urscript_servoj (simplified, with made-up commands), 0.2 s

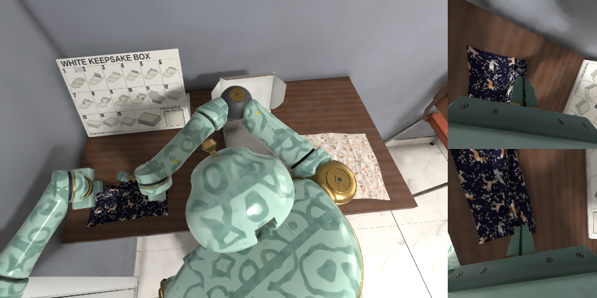R joints 121 -4 -95 101 -135 104 10, 480 98 70, 39 4 -92, 83 -45 33, 2. L joints 110 59 -86 116 -139 100 90, 585 276 70, 39 4 -92, 83 -45 33, 2. Torso joints 141. Base. Camera 120 69 764, 41 -28 -87, -60 -80 -2
right: servoj([2.1103, -0.0671, -1.6636, 1.7674, -2.3547, 1.8092, 0.1743])
right: rq_move(250)
left: servoj([1.9199, 1.0313, -1.5071, 2.0175, -2.4219, 1.7398, 1.5729])
left: rq_move(250)
set_torso([0.141])
set_base([0.000, 0.000, 0.0000])

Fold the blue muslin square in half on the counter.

right: servoj([2.1098, -0.0730, -1.6653, 1.7583, -2.3538, 1.8089, 0.1708])
right: rq_move(251)
left: servoj([1.9172, 1.0289, -1.5060, 2.0159, -2.4208, 1.7370, 1.5743])
left: rq_move(251)
set_base([0.000, 0.000, -0.0012])
